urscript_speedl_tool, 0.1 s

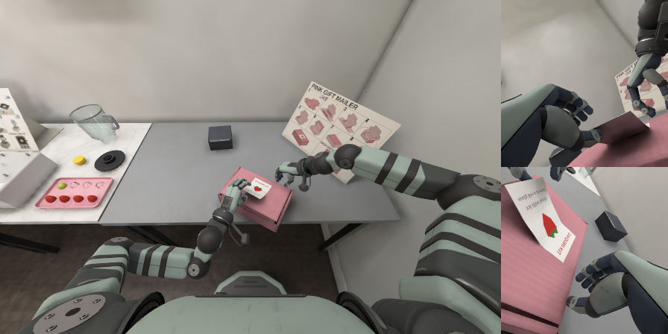R 126 563 363, -11 99 -9, -72 -2 70, 22, tips 11 21 105, 18 56 105, 3 56 105, -10 57 102. L -12 510 298, 50 54 68, -3 79 -61, 23, tips 11 -21 104, 18 -57 105, 3 -56 105, -11 -57 102. Base. Head 0 52. Camera 1452, 0 79 61, 100 0 0

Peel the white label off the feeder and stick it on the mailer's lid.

speedl(in_tool([0.028, -0.022, 0.007, 0.00, 0.00, 0.00]), a=5) # right
rq_move(171) # right
set_thumb([0.010, 0.002, -0.005]) # right
set_index([0.000, 0.000, 0.000]) # right
set_middle([0.000, 0.000, 0.000]) # right
set_ring([0.000, 0.000, 0.000]) # right
speedl(in_tool([-0.057, -0.025, -0.062, -0.40, 0.06, 0.33]), a=5) # left
rq_move(160) # left
set_thumb([0.010, 0.036, 0.001]) # left
set_index([0.000, -0.035, 0.000]) # left
set_middle([0.000, -0.035, 0.000]) # left
set_ring([0.000, -0.035, 0.000]) # left
set_base([0.000, 0.000, 0.00])
set_head([0.00, 0.00])
